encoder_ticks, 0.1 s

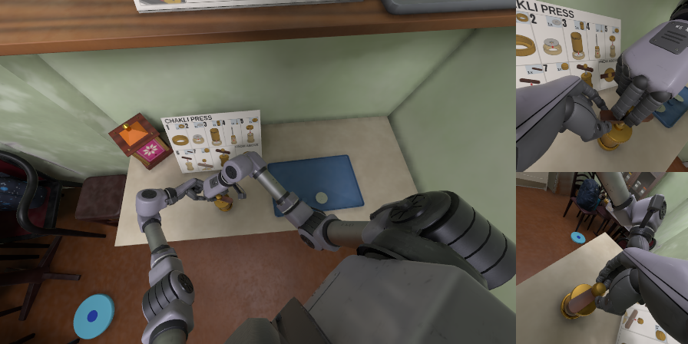R joints 6 -4 94 -151 83 117, 443 -46 170, 0 0 -100, 45 89 0, 20, tips 9 30 123, 22 66 125, 5 64 125, -12 42 56, -28 39 52. L joints 34 -4 35 -133 81 136, 487 -19 149, -62 -36 -70, -61 78 14, 6, tips 15 -32 124, 22 -61 125, 5 -45 63, -12 -43 56, -28 -40 51. Torso joints 626. Base. Camera 201 -38 913, 26 -25 -93, -68 -73 0
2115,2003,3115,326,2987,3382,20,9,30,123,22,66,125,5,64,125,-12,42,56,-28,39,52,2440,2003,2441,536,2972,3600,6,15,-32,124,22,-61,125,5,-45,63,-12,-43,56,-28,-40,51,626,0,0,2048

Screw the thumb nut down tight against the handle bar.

2190,2013,3012,385,3101,3172,26,9,27,123,22,69,125,5,69,124,-12,43,56,-27,39,51,2441,2004,2441,536,2972,3600,0,22,-62,111,20,-30,108,5,-44,63,-12,-43,56,-27,-39,51,626,0,0,2048
